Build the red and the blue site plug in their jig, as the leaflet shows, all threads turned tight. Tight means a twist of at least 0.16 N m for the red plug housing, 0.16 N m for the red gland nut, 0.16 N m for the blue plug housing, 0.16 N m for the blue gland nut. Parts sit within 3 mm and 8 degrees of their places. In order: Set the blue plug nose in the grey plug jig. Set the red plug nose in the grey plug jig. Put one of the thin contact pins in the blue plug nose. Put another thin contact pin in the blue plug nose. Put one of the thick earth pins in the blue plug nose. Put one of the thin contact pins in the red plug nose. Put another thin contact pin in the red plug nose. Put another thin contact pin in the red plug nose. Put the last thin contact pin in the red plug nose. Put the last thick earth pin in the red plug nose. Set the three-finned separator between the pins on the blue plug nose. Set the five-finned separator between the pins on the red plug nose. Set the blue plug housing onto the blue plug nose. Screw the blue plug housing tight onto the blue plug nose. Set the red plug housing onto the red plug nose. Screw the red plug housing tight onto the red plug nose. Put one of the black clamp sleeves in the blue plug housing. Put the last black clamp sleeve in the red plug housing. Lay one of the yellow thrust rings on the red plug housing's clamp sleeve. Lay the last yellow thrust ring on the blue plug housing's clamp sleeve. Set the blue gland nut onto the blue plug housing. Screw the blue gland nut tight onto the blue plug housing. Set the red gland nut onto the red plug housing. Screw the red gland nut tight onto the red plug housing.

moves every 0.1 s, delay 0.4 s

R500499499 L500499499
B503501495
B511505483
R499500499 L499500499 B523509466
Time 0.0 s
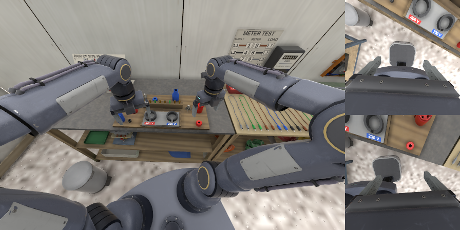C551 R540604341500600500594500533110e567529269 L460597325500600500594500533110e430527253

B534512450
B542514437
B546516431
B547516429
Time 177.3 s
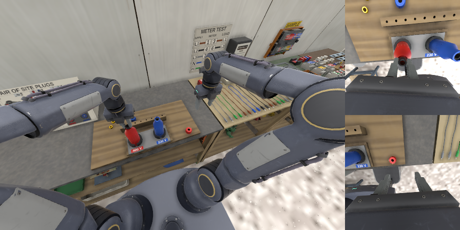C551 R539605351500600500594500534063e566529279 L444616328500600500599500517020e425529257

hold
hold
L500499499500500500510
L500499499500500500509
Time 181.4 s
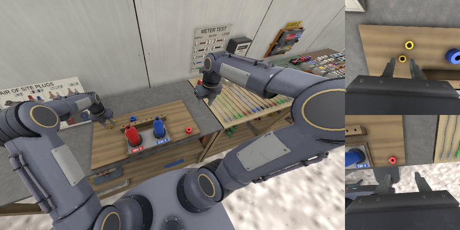C551 R540605351500600500594500534063e566529279 L397655354500600500596500529036e411554290

L500501499
hold
L500500499500500500464
hold
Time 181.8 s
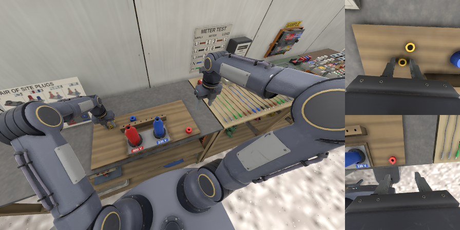C551 R540605351500600500594500534063e566529279 L397658354500600500596500529036e411555291

hold
hold
hold
hold
hold
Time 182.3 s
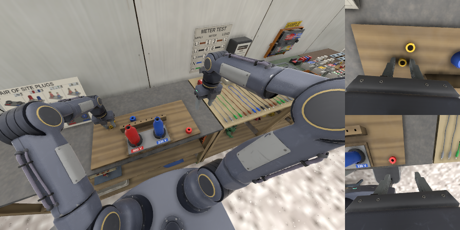C551 R540605351500600500594500534063e566529279 L397659354500600500596500529024e411555291

hold
L502489497
L506477496
L514467492
L521463488
L526461484
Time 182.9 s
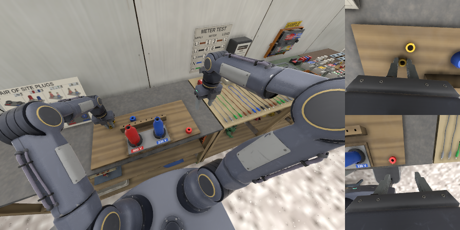C551 R540605351500600500594500534063e566529279 L397658354500600500596500529020e411555291

L530460482
L532462481
L532464481
L533466481
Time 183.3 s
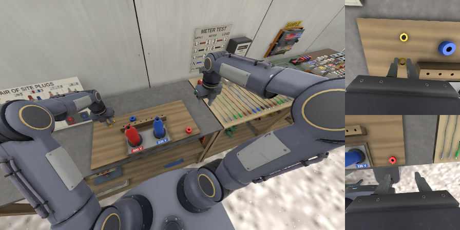C551 R540605351500600500594500534063e566529279 L405643350500600500596500529020e415545282

L534466480
L535467480
L536468479
L536471479
